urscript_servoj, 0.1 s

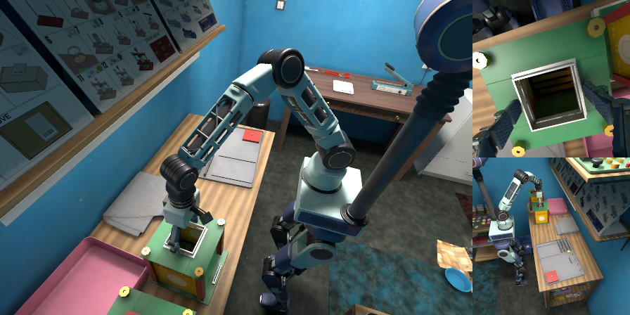R joints -17 38 35 95 -26 55 64, 422 351 235, 2 0 -100, 4 100 1, 106. Torso joints 425. Base. Camera 210 686 928, 16 -71 -68, -96 -28 7
servoj([-0.2954, 0.6566, 0.6137, 1.6599, -0.4600, 0.9534, 1.1141])
rq_move(59)
set_torso([0.425])
set_base([0.000, 0.000, 0.0000])

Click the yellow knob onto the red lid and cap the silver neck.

servoj([-0.2708, 0.6130, 0.6267, 1.6496, -0.4266, 0.9988, 1.0949])
